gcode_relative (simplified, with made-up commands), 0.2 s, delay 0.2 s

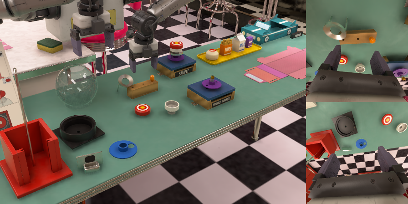R 514 -223 303, 0 0 -100, 0 100 0, 94. L 398 36 123, -4 2 -100, 24 97 1, 74. Camera 1430 -679 731, -69 51 -52, 59 81 2

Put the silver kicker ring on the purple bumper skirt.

T2 G91 G1 X-11.5 Y-12.8 Z-8.8 A-0.1 B0.2 C0.6 S73.7
